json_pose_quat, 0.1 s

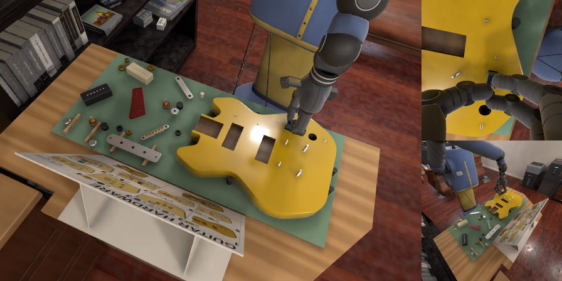R 613 218 83, 1 -2 -100, -94 -34 -1, 0, tips 0 -10 158, 15 10 161, -15 2 157. Base. Camera 1154 244 716, -47 -24 -85, -56 82 8
{"arm": {"position": [0.613, 0.218, 0.083], "rotation": [0.003, 0.817, -0.576, 0.009], "gripper": 0.000, "thumb": [0.000, -0.010, 0.158], "index": [0.015, 0.010, 0.161], "middle": [-0.015, 0.002, 0.157]}, "base": [0.000, 0.000, 0.000]}

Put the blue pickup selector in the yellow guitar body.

{"arm": {"position": [0.614, 0.218, 0.080], "thumb": [0.000, -0.002, 0.153], "index": [0.015, -0.002, 0.154], "middle": [-0.015, 0.000, 0.156]}}
